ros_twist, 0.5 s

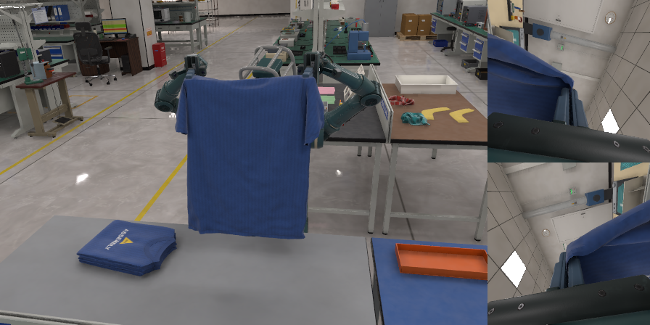R 541 -204 1567, 99 15 -4, -4 0 -100, 3. L 541 185 1571, 99 -13 -3, 3 -1 100, 2. Base. Camera 1876 243 1875, -89 -18 -41, -18 98 -4

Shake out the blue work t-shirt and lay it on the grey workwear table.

right_twist: {linear: {x: 0.031, y: 0.001, z: -0.009}, angular: {x: -0.03, y: 0.02, z: 0.02}}
right_gripper: {position: 0.000}
left_twist: {linear: {x: -0.020, y: -0.003, z: -0.010}, angular: {x: -0.04, y: 0.02, z: 0.06}}
left_gripper: {position: 0.000}
cmd_vel: {linear: {x: 0.000, y: 0.000}, angular: {z: 0.000}}
